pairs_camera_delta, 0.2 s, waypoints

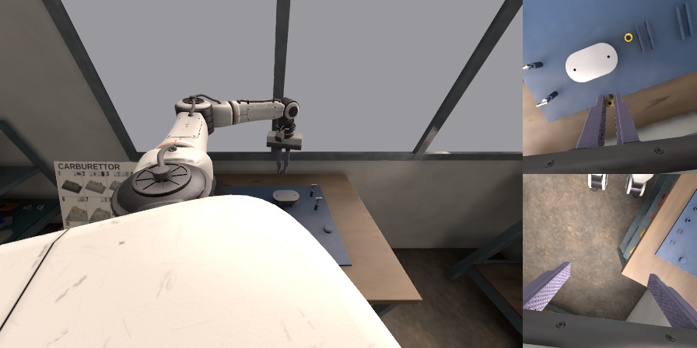R 347 101 137, 0 79 62, -34 -58 74, 128. L 87 -15 746, 0 79 62, -98 -12 16, 14. Base. Head 70 38. Camera 587, 0 -79 -61

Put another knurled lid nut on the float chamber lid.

R: position x=+1 y=+0 z=-1 rotation rx=+0.0 ry=+0.0 rz=-0.1 | L: position x=-98 y=-29 z=+8 rotation rx=+0.1 ry=-10.0 rz=-8.1 grip=-14 | base forward=+0 left=+0 turn_left=+0.0 | head pan=-0.1 tilt=+0.0
